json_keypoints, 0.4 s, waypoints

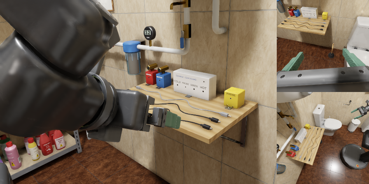R 413 -127 254, 73 40 -55, 51 -86 4, 110. Base. Camera 241 -452 445, 43 83 -37, 87 -49 -8
{"arm": {"points": [325.6, -175.3, 320.0, 379.9, -70.8, 251.1, 445.9, -182.7, 256.0]}, "base": [0.0, 0.0, 0.000]}

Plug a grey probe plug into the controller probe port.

{"arm": {"points": [326.1, -175.5, 319.8, 380.3, -71.1, 250.8, 446.3, -183.0, 255.7]}, "base": [62.1, 92.6, -0.002]}
